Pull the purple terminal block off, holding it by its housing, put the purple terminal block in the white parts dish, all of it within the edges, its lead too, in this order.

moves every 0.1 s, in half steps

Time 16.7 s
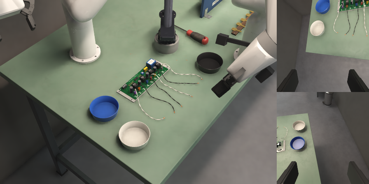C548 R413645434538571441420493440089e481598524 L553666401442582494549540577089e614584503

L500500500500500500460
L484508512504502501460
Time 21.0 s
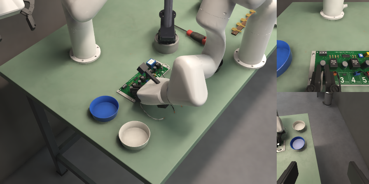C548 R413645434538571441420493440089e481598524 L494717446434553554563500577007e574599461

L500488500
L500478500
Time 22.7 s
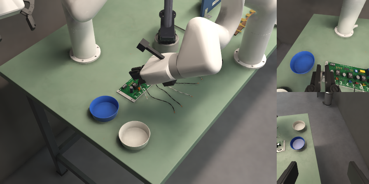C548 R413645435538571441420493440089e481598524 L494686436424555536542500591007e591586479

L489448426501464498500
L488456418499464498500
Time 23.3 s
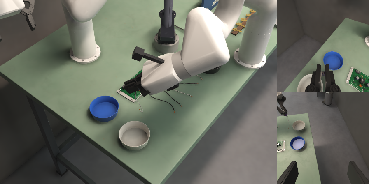C548 R413645435538571441420493440089e481598524 L491676410418557507508499600007e592587479

L492502433498482499500
L496506449
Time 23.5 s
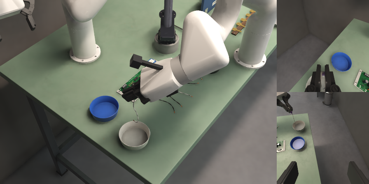C548 R413645434538571441420493440089e481598524 L490676403418557501501499600007e589588476

L496502470498496499500
hold
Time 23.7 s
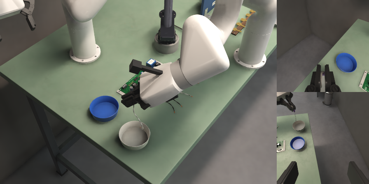C548 R413645435538571441420493440089e481598524 L490676399418557499499500600007e588589474

hold
hold
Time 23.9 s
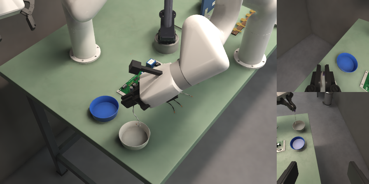C548 R413645434538571441420493440089e481598524 L490676399418557499499500600007e588589474

hold
hold
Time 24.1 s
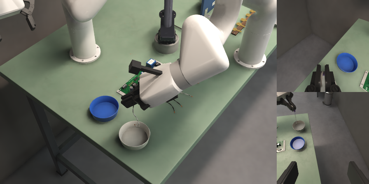C548 R413645434538571441420493440089e481598524 L490676399418557499499500600007e588589474

hold
hold
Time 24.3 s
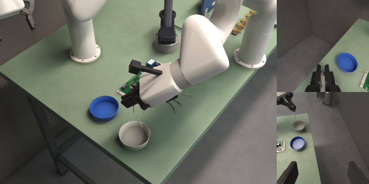C548 R413645434538571441420493440089e481598524 L490676399418557499499500600007e588589474

hold
hold
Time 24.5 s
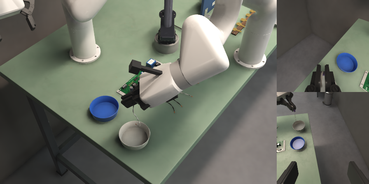C548 R413645434538571441420493440089e481598524 L490676399418557499499500600007e588589474

hold
hold
